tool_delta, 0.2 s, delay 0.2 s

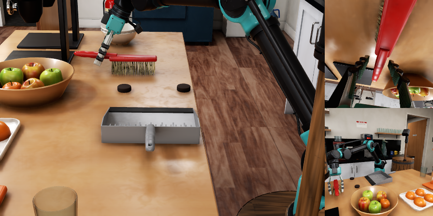R -205 518 1532, -43 90 -1, 1 0 -100, 59. Camera 572, 1 42 91, 100 -2 0

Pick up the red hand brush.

R501500500500500500446
